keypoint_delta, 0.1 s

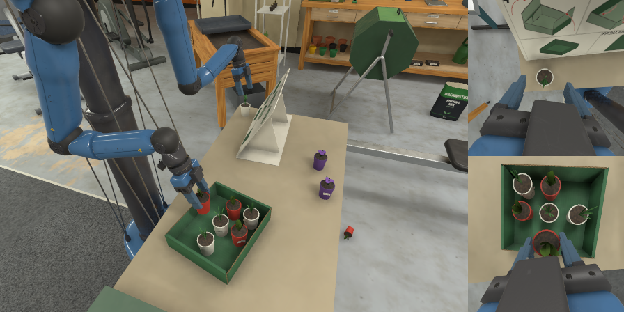R -119 636 541, 35 93 -12, -32 0 -95, 52. L 43 623 1245, 23 96 -15, -55 0 -83, 78. Base. Camera 1573, -2 65 76, 100 3 0

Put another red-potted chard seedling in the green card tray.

R500520500499500496502500504 L500519500 B500500500
